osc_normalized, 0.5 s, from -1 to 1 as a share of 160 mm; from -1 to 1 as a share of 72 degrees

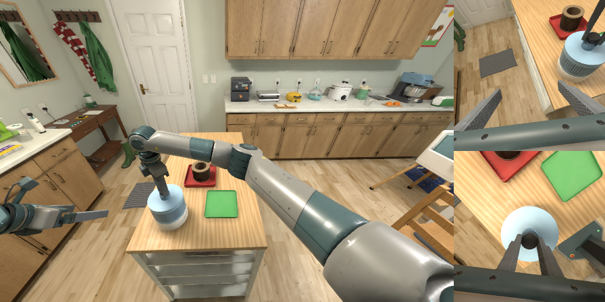R 626 138 192, 0 0 -100, -86 -52 0, 35. L 573 387 217, 57 -24 -79, -39 -92 0, 128. Base. Camera 141 -18 705, 79 -20 -58, -25 -97 0

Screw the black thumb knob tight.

[0.003, -0.002, 0.004, 0.001, 0.000, -0.002, -0.30, 0.000, 0.000, 0.000, 0.000, 0.000, 0.000, -1.00, 0.000, 0.000, 0.000]
